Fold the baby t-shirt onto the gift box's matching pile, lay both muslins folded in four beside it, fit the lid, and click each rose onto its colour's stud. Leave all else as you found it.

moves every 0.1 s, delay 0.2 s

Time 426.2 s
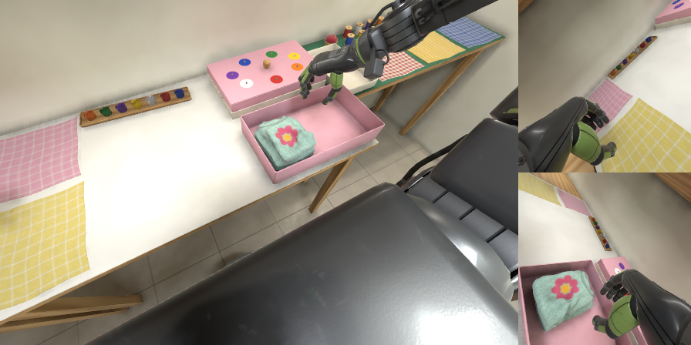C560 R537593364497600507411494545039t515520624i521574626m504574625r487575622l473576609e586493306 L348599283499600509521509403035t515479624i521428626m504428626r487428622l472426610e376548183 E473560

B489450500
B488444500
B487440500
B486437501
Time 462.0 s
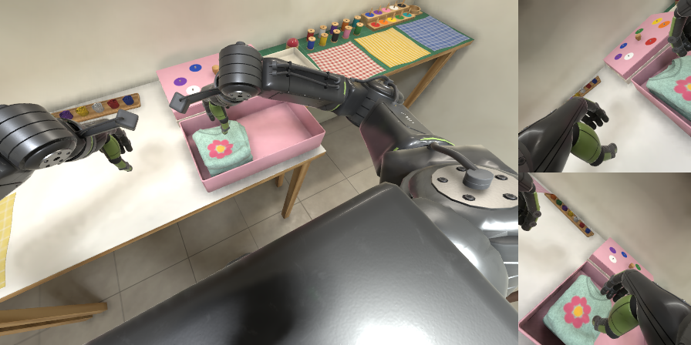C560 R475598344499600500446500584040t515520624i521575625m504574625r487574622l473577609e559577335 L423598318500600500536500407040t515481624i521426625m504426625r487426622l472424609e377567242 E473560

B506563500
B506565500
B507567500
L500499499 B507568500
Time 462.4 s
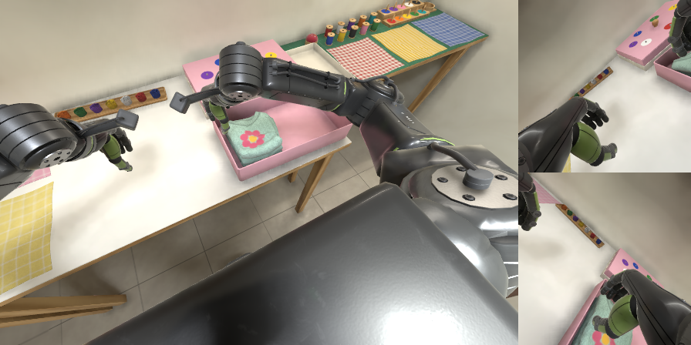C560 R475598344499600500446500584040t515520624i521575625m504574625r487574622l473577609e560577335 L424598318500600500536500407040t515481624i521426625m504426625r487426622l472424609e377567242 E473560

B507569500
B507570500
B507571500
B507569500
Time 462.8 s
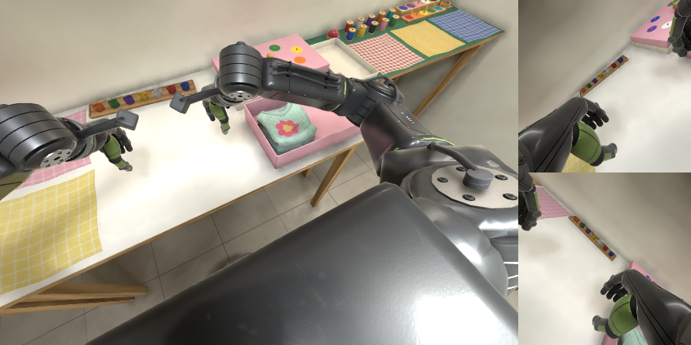C560 R475598345500600500446500584040t515520624i521575625m504574625r487574622l473577609e560577335 L424598318500600500536500407040t515481624i521426625m504426625r487426622l472424609e378567243 E473560

B507569500
B507567500
B506566500
B506562500
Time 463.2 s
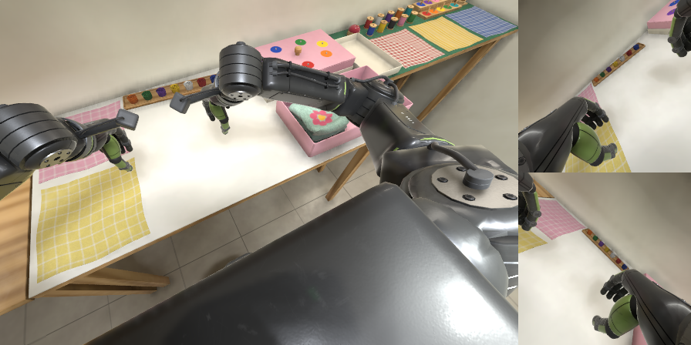C560 R475598345500600500446500584040t515520624i521575625m504574625r487574622l473577609e560577336 L424598318501600500536500407040t515481624i521426625m504426625r487426622l472424609e378567243 E473560

B506560500
B506556500
R502499500 B505553500
B505549500
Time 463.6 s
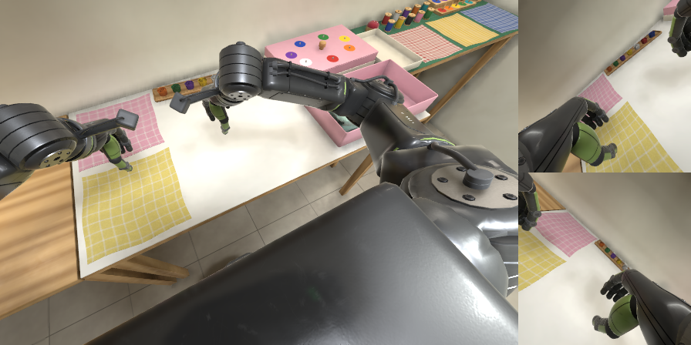C560 R475598345500600500446500584040t515520624i521575625m504574625r487574622l473577609e560577336 L424598318501600500536500407040t515481624i521426625m504426625r487426622l472424609e378567243 E473560

B505545500
B504540500
B503535500
B503530500
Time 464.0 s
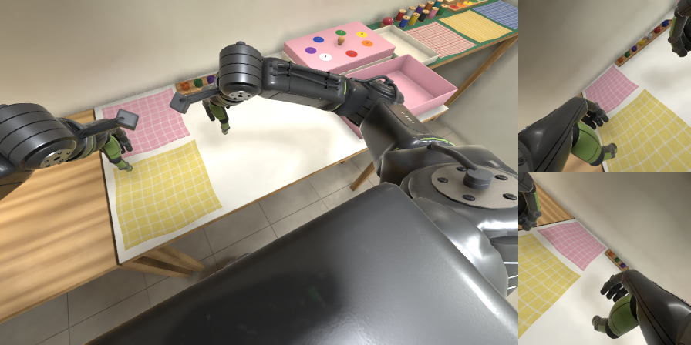C560 R475598345500600500446500584040t515520624i521575625m504574625r487574622l473577609e560577336 L424598318501600500536500407040t515481624i521426625m504426625r487426622l472424609e378567243 E473560

B503525500
B502519500
B501513500
B500507500
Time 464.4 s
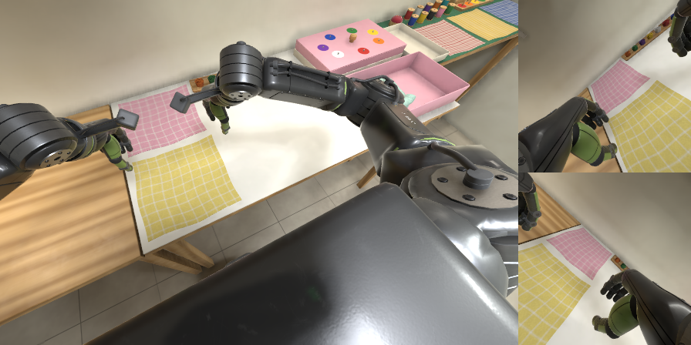C560 R475598345500600500446500584040t515520624i521575625m504574625r487574622l473577609e561577336 L424598318501600500536500407040t515481624i521426625m504426625r487426622l472424609e378567243 E473560

hold
hold
hold
hold
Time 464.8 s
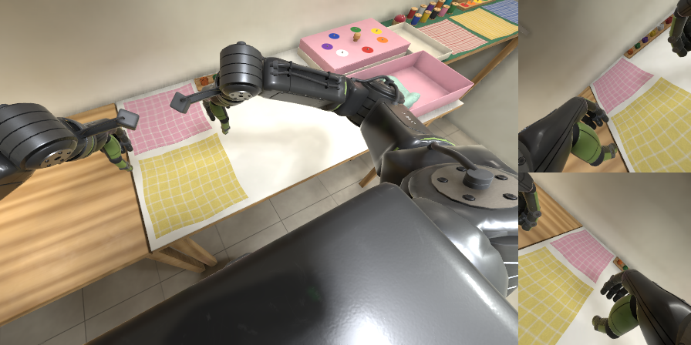C560 R475598345500600500446500584040t515520624i521575625m504574625r487574622l473577609e561577336 L424598318501600500536500407040t515481624i521426625m504426625r487426622l472424609e378567243 E473560

hold
hold
hold
hold
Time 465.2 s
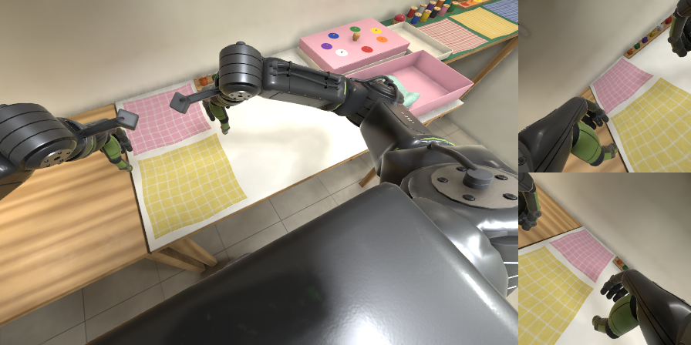C560 R475598345500600500446500584040t515520624i521575625m504574625r487574622l473577609e560577335 L424598318500600500536500407040t515481624i521426625m504426625r487426622l472424609e378567243 E473560

R500504497 L500504498
R499509495500501500500 L498509496500499500500
R497516493500502500500 L497516494
R497521491500503500500 L496522492500498500500
R497524491500503500500 L496524492
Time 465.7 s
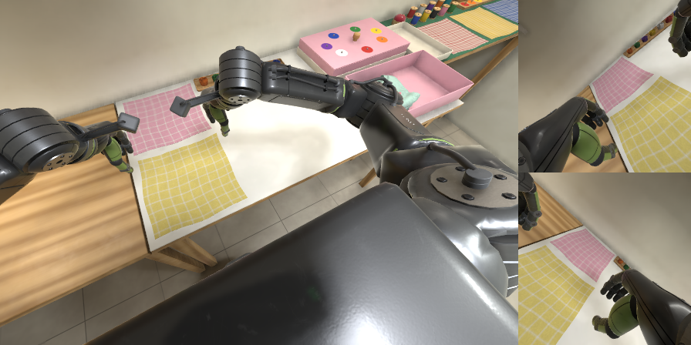C560 R475600344500600500446500584040t515520624i521575625m504574625r487574622l473577609e560578335 L423600318500600500537500407040t515481624i521426625m504426625r487425622l472424609e378568242 E473560

R497524492500503500500 L497524493500498500500
R498525493500503500500 L498524494500498501500
R499525494501503500500 L498524495500498501500
R499524495 L498524497500498500500
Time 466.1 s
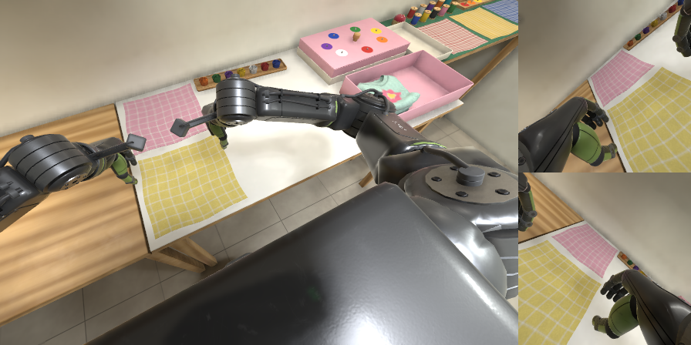C560 R473610341500600499450500587040t515520624i521575625m504574625r487575622l473577609e559584333 L422610315501600500539500408040t515481624i521426625m504426625r487425622l472424609e377573237 E473560

R499524496500502500500 L499525497500498500500
R500524498500502500500e502508495 L500525498e502508497
R501525499e504507495 L501525499500499500500
R501524500e504508494 L500524500
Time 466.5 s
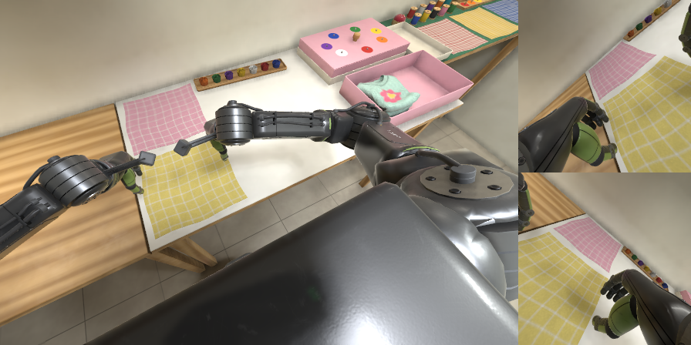C560 R472621339500600500453500588040t515520624i521575625m504574625r487575622l473577609e558589329 L420621314500600500542500409040t515481624i521426625m504426625r487425622l472424609e378578234 E473560

R501524499e504508493 L501523499
R501519499 L500518499
R501513499 L501513499
R501506499
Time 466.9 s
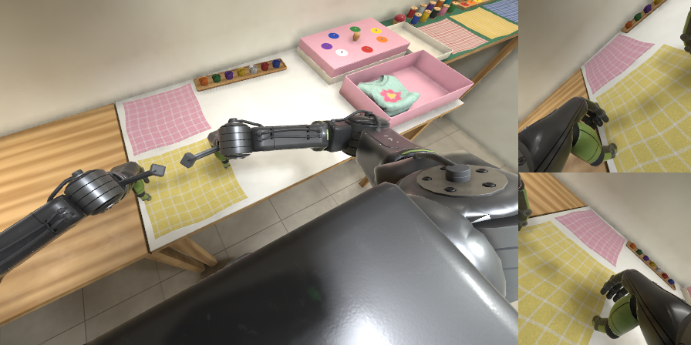C560 R472632339500600500454500589040t515520624i521575625m504574625r487575622l473577609e560592327 L421632314500600500543500410040t515481624i521426625m504426625r487425622l472424609e380581233 E473560

L501501499
hold
L500499499
hold
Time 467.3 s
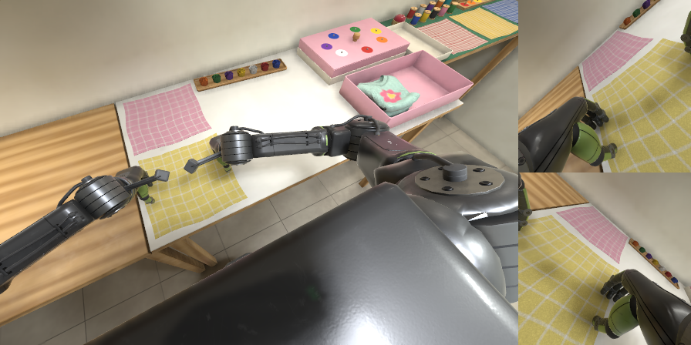C560 R473636339500600500454500589040t515520624i521575625m504574625r487575622l473577609e560594326 L421636314500600500543500410040t515481624i521426625m504426625r487425622l472424609e380583232 E473560

R500500500 L500500499
R500502500 L500502499
R500503499 L501503499
R501503499 L501502500
R501503499 L501503499
hold
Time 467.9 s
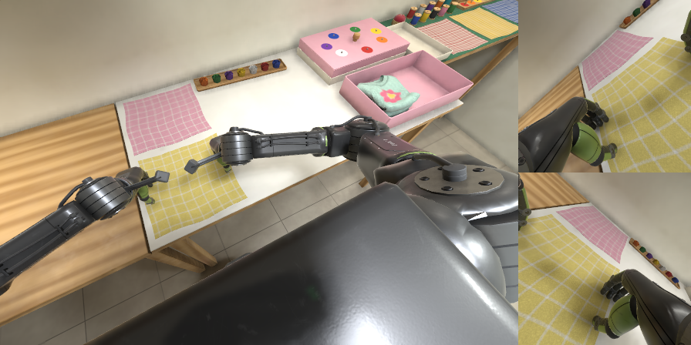C560 R472637339500600500454500589040t515519624i521575625m504574625r487575622l473577609e560594326 L420637314500600500543500410040t515481624i521426625m504426625r487425622l472424609e381583232 E473560

hold
hold
hold
Rr500497500l500497500 Lt500499500r500504500l500504500
Rt501510499i500495500m500498500r500495500l500494500 Lt501489499i500505500m500502500r500505500l500505500
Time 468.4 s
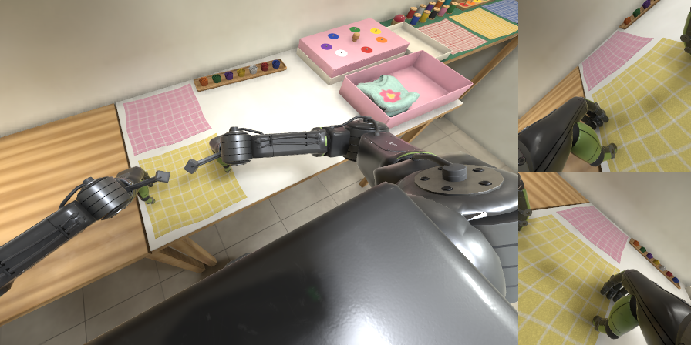C560 R472637339500600500454500589040t514520624i521575625m504574625r487575622l473577609e560594326 L420637314500600501543501410040t515481624i521426625m504426625r487425622l472424609e380584232 E473560

Rt502520496i499490498m500495499l500495500 Lt502479495i500510498m500505499
Rt503527492i499486497m501493498r500497500l500497500 Lt502473492i500514497m500507498r500503500l500503500
Rt502519494i500489497m500493498r500496500l500496500 Lt501483495m500507499r500504500l500504500
Rt499485504i501506502m500501502r500501500l500502500 Lt500497500i500504500r500505500l500505500
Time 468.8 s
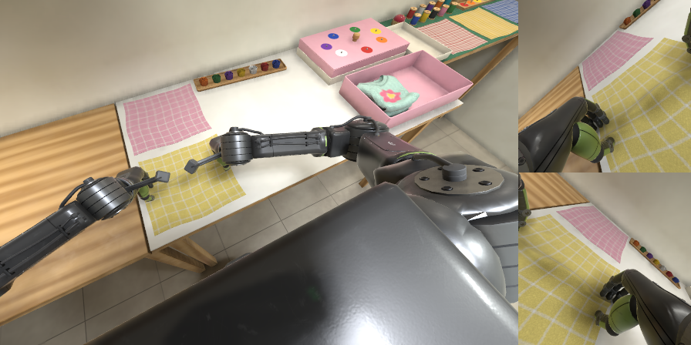C560 R472637339500600500454500589020t516533622i521567624m504570624r487570622l473571609e560594326 L420637314500600501543501410019t516466622i521433624m504430624r487430622l472428609e380584232 E473560

R501501499m500504503 L501501499t499506503i500500501r500505500l500505500
R501499499i500511503m500506503r500503500l500503500 L501499499500500500500t499507503m500501501r500504500l500504500
Rt499490502i500508502 Lt499504502i500500501r500503500l500503500
Rt499491501i500506501m500505502 Lt500500501m500501501r500503500l500503500
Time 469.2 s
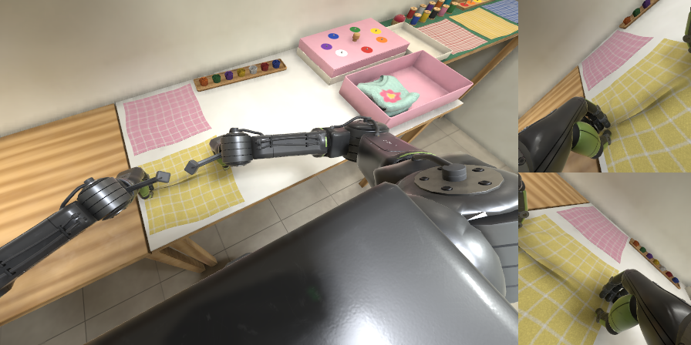C560 R472637339500600501454499589022t516531623i521567625m504568624r487570622l473573609e560595326 L420638314500600500543500410007t516459620i521439623m504436623r487436622l472434609e381584232 E473560

Rt499492501 Li500501500m500501500
Rt499493501 Lt500498500i500501500m500502500r500502500l500502500
Ri500504500m500504501 Lt500500501r500502500l500502500
Rt500495501i500501500 Lt500502501i500500501m500501501
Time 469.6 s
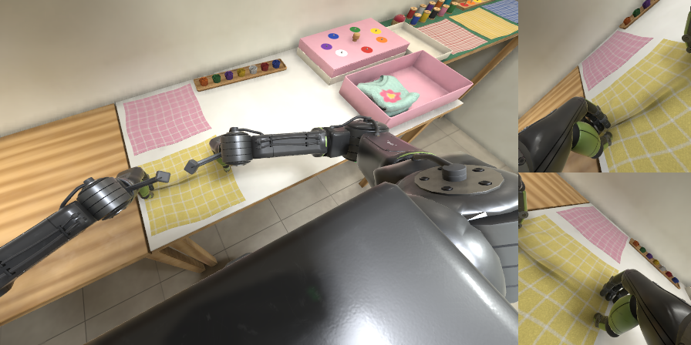C560 R472637339500600500454500589032t515524624i521572626m504570625r487571622l473573609e560594326 L420637314500600501543500410007t516461622i521440624m504437624r487439622l472438609e381584232 E473560

Ri500499500 Lt500503501i500499501r500502500l500502500
Ri500497500 L500500499t500503501r500502500
Ri500497500m499503501
Rt500497501 Lt500503501l500501500
Rm499502501 Li500498501r500501500
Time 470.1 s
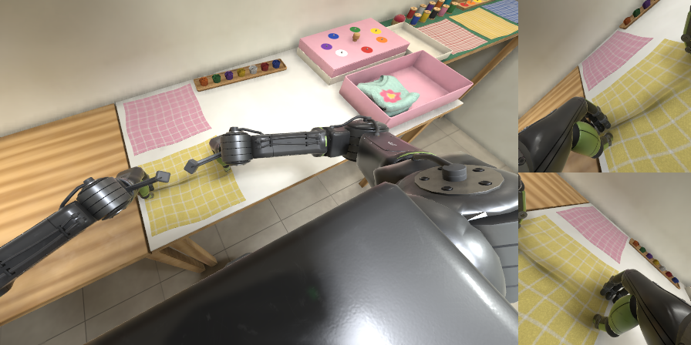C560 R472637339500600500454500589035t515522625i521572626m504571626r487571622l473573609e560594326 L420637314500600501543500410008t516463623i521441624m504439624r487442622l472440609e381584232 E473560

Rt501500500i500499499m500499500
Lt499504501i500497501m500499501r500497500l500497500
L500502499t499505501i500496501m500498501r500494500l500494500
Lt499506501i500495501m500497501r500493500l500493500
Rt500501500 Lt500506501r500495500
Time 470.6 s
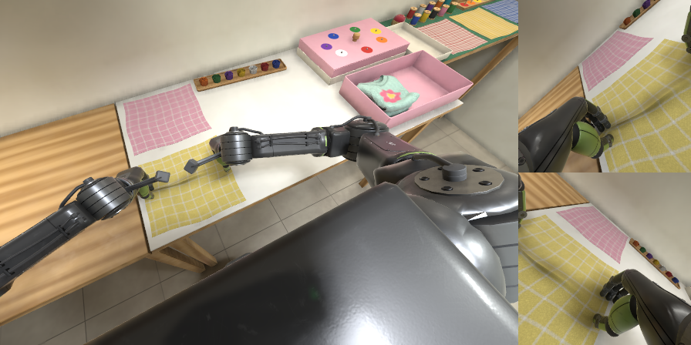C560 R472637339500600500454500589033t515523625i521570625m504571626r487571622l473573609e560594326 L420637314500600501543500410011t515465624i521440625m504439625r487442622l472439609e380584232 E473560

Lt500506501i500496501m500497501
Rm501499500 L500502499m500497500
Lt500505500i501496500
Lt500504500l501500500
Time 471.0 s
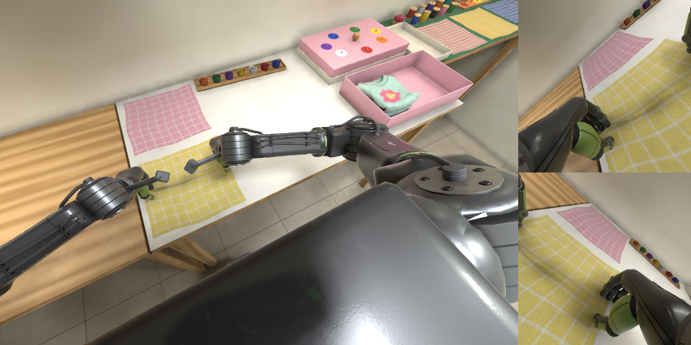C560 R472637339500600500454500589032t515523624i521570625m504571626r487571622l473573609e560594326 L420637314500600501543501410018t515469624i521437625m504437625r487435622l472433609e380584232 E473560

L501502499
Rt500505500i500497501m500495500r500495500l500495500 Lt500497501i500502501m500504501r500504500l500504500
hold
Rt500505500i500496500r500495500l500495500 Lt500495500i500504500m500504500
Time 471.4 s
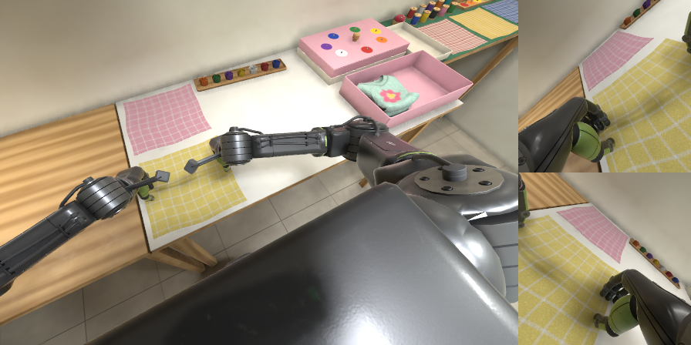C560 R472637339500600500454500589031t515523624i521570625m505569625r487571622l473573609e560594326 L420637314500600501543500410022t515472624i521435625m504435625r487435622l473434609e381584232 E473560

Rt501512497i500493498m500497499r500494500l500494500 Lt501487496i499507498m500504498r500505500l500505500
Rt503525492i499487496m500493498r500494500l500494500 L500502499t503475490i499513495m500507497r500505500l500505500
R500502500t503529488i499485495m500491497 Lt503475489i499513495m500507497
Rt499491503i500504502m499503501r500503500l500503500 Lt502486495i500507498m500503499
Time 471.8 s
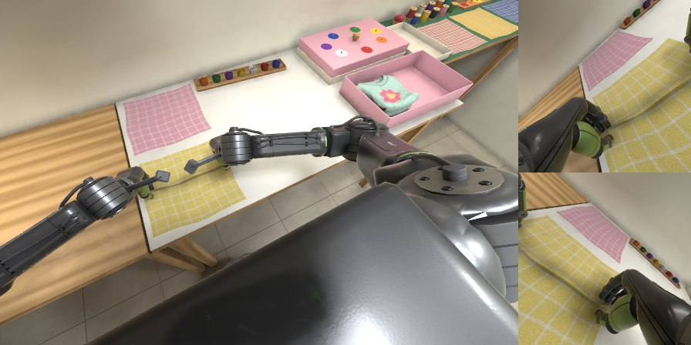C560 R472637339500600500454500589015t515533623i521563624m505563625r487563622l473565609e560594326 L420637314500600500543500410005t515462623i521442624m504441624r487441622l472440609e380584232 E473560

R501501499t499483505i501507502 L501500498t501490496i500506498r500501500
R501499499t499481505i501508503m499507503 L501499499t501492497i500506498r500501500l500501500
Rt499489502i501507502m500505502 Lt501492497m500501500r500502500l500502500
Ri500502500 Li499507498
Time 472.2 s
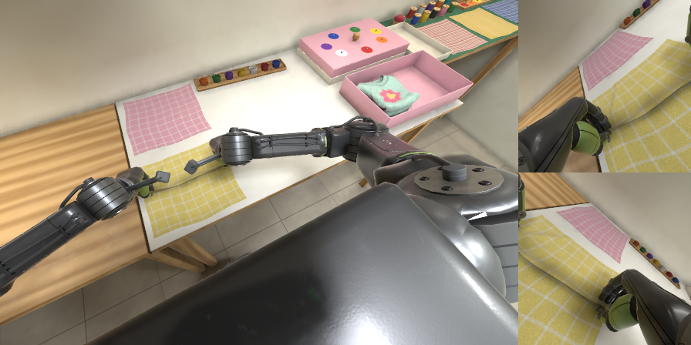C560 R472637339500600500454499589013t515534623i521562625m504563625r487564622l473566609e560595326 L420637314500600500543500410000t516456621i521443624m504445623r487444622l472442609e381584232 E473560

L500499500
Rt500497501i500499500 Lt501491497m500502500
Lt501493497i500506498m500501500r500501500
Rt500498501 Ll501501500
Ri500499500 L500500499t502482491i500512495m500504498
L501501500t504472484i499518493m501508497
Rt500499500m500500501 L501501500t504471484i499518492
L501502499t504472484i498518492
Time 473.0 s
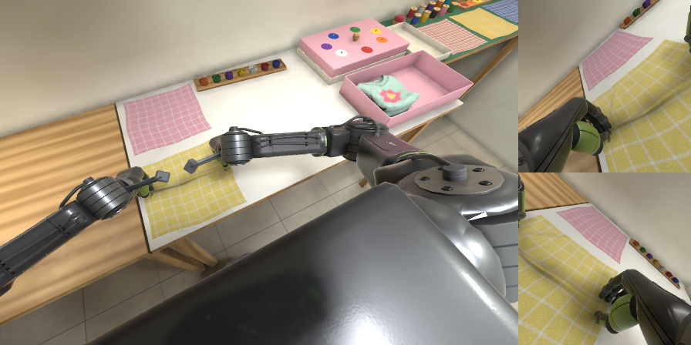C560 R472637339500600500454500589023t515528625i521565626m504566626r487565622l473567609e560594326 L420637314500600500543500410000t516456621i521443624m504445623r487447622l473445609e381584232 E473560

Rm500499500 Lt504472484i497519492m500508497r500502500l500502500
Lm500509496
R501502500
Rt500500501 Lt508472484i503520491m501510495r500501500l500501500
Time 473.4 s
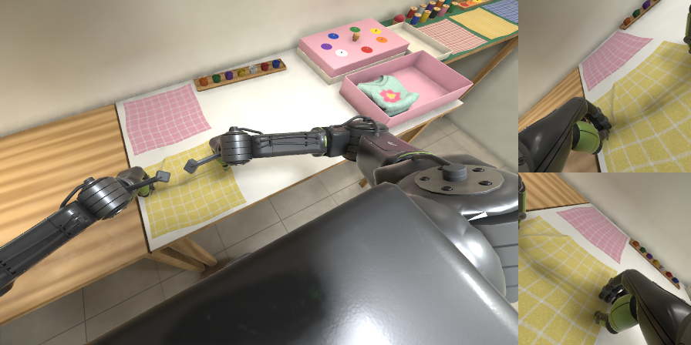C560 R472637339500600500454500589022t515528625i521564626m504565626r487565622l473567609e560594326 L421637314500600501543501410000t512453620i519444624m504446624r487447622l473445609e381584232 E473560

Li503521491r500501500l500501500
Rm500500499
R501503499 Lr500501500l500501500
Rt500501500 L500502499t507472483i500521490
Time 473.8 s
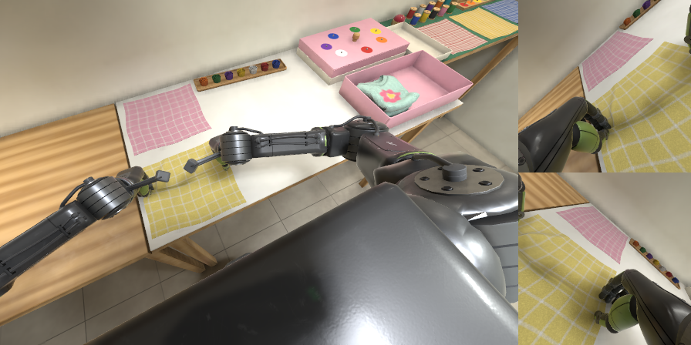C560 R472637340500600500454500589021t515528625i521564626m504565626r487565622l473567609e560594326 L420637314500600501543501410000t513452621i519444625m504445625r487449622l473448609e381584233 E473560

R501502499t500501499
hold
hold
Lm501511495
hold
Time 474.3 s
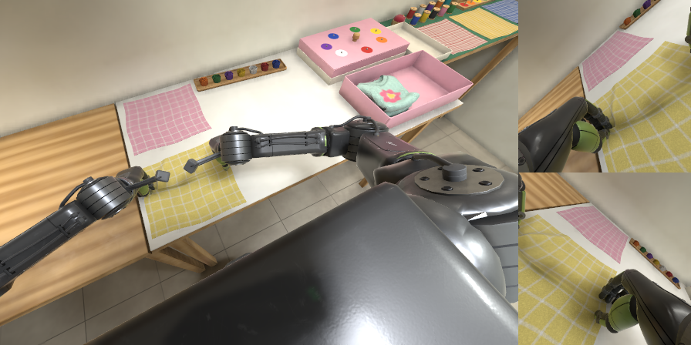C560 R472637339500600500454500589021t515529624i521564626m504564625r487565622l473567609e560594326 L420637314500600501543501410000t515452621i523445625m504446625r487450622l473448609e381584232 E473560

hold
Ri500500499 Lr500501500
R501502500
hold
Rt500501499
Ri500500501
Rt500501500
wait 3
Ri500501500
hold
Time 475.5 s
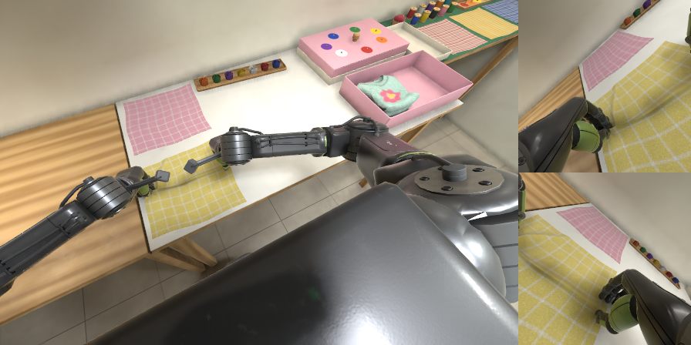C560 R472637339500600500454500589019t515530624i521564625m504564625r487565622l473567609e560594326 L420637314500600501543501410000t515452621i523445625m505447625r487451622l473448609e381584233 E473560

hold
Rt500500501i500501500
hold
hold
Rm500500501
Rt500499500
hold
hold
Rt500499500
hold
Rt500498500
R501501499
hold
R501502499
hold
hold
hold
Rm500501500
Rt500499501
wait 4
Rt500498500m500499500
hold
hold
Rt500498501i500499500
hold
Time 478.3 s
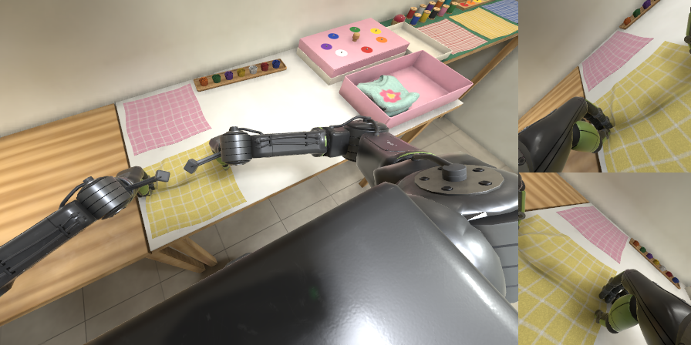C560 R472637339500600500454500589019t515530624i521564625m504564625r487565622l473567609e560594326 L420637314500600501543501410000t515452621i523445625m505447625r487451622l473448609e381584233 E473560

Rt500504499i500497499m500499499r500494500l500494500
Rt502520493i499489497m500494498r500493500l500493500
R501501500t504533485i499482493m500490496
R500500500t504532483i499483493m500490496
R500500500t503522489m500494498r500498500l500499500
R500501499t503513494i500487495l500499500
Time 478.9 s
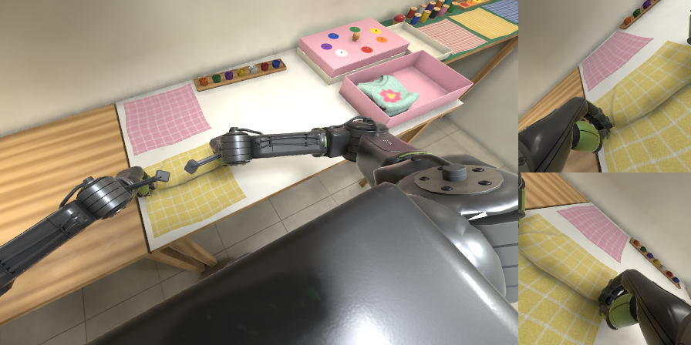C560 R472638339500600500454500589000t516547619i520557623m504557622r487558622l472560609e560595326 L420637314500600501543501410000t515452621i523445625m505447625r487451622l473448609e381584232 E473560

Rt503510496i500488496m501496500r500498500l500498500
R501502499t502506498i500489497m501496500r500498500l500497500
Rt503513493i499485494m501494498r500498500
Rt504520489i498481492m500492497r500497500l500498500
